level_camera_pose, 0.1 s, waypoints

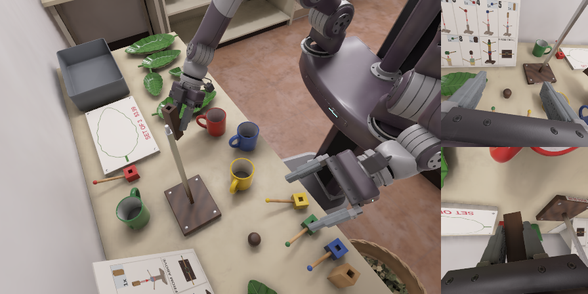R -147 579 486, -36 77 -53, 82 -1 -57, 31. L 154 457 182, -84 50 -22, -26 0 97, 94. Base. Camera 694, -2 82 56, 100 2 0
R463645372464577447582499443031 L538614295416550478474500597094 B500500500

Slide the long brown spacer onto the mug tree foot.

R467639368469577444587499450022 L539614296
